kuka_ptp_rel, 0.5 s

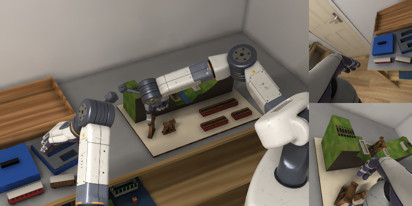R joints 106 41 -120 85 -109 90 -59, 620 -359 109, 0 0 -100, 22 -98 0, 60, tips 15 10 125, 24 84 126, 6 84 125, -10 40 66, -21 39 60. L joints 99 34 -62 91 66 -101 50, 605 155 369, 0 0 -100, -100 0 0, 96, tips 15 12 123, 21 -106 124, 4 -106 125, -13 -107 122, -28 -104 102. Torso joints 657. Base. Camera -33 927 1373, 34 -69 -64, -88 -47 3

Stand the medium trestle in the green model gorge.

R: PTP_REL {A1 -2.27, A2 -0.35, A3 -0.43, A4 -0.48, A5 -1.14, A6 -1.69, A7 1.34}
R: GRIP(54.5)
R: SET_thumb({thumb_x 0.0, thumb_y 3.8, thumb_z 0.0})
R: SET_index({index_x 0.0, index_y -2.2, index_z 0.0})
R: SET_middle({middle_x 0.0, middle_y -2.1, middle_z -0.1})
R: SET_little({little_x 0.6, little_y -1.0, little_z 0.7})
